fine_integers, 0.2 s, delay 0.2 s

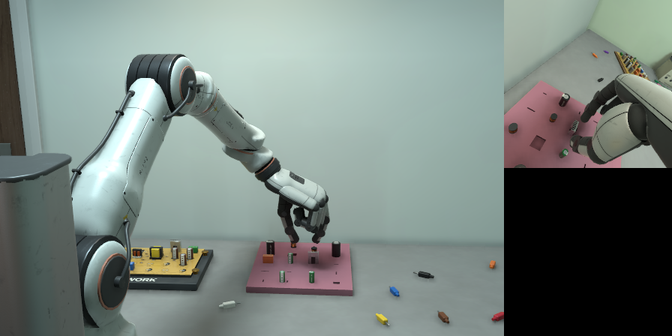R 751 -275 89, 13 -2 -99, 0 -100 2, 14, tips 30 40 177, 29 92 178, 8 57 91, -14 53 83, -30 54 77. Base. Camera -658 -344 593, 96 14 -23, 13 -99 -3
75102,-27452,8862,31142,48,2057,1355,2980,3972,17728,2944,9169,17783,755,5746,9102,-1371,5348,8340,-3017,5351,7728,0,0,0

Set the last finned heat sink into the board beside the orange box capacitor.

74985,-28673,7381,31059,59,2169,1352,2945,3942,17735,2948,9194,17778,757,5752,9103,-1424,5362,8347,-2918,5319,7762,9,-2,2
